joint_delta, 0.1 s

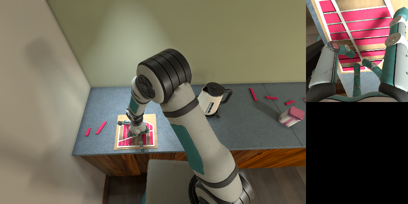R joints -43 42 118 -1 19 97, 388 303 53, 2 1 -100, 59 -81 0, 27, tips 0 -22 133, 109 -36 133, 12 18 133, -12 17 133, -112 -37 129. Torso joints 868. Base. Camera 15 194 905, 59 3 -81, 6 -100 0

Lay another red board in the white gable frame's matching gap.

R471522441508537322501t500501500i504499496m500500500r501499500l501500500 B500500500
